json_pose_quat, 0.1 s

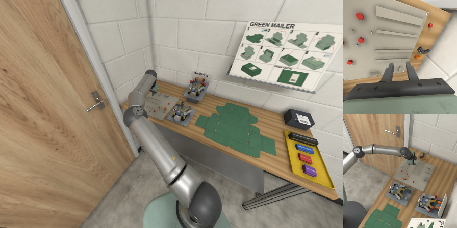R 809 0 100, 47 2 -88, 50 82 29, 34. Base. Head -21 44. Camera 9 121 627, 67 -26 -69, -36 -93 0
{"arm": {"position": [0.809, 0.000, 0.100], "rotation": [0.228, 0.290, 0.926, 0.083], "gripper": 0.034}, "base": [0.000, 0.000, 0.000], "head": [-0.365, 0.766]}

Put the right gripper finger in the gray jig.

{"arm": {"position": [0.849, 0.041, 0.095], "rotation": [0.293, 0.143, 0.944, 0.058]}, "head": [-0.362, 0.765]}
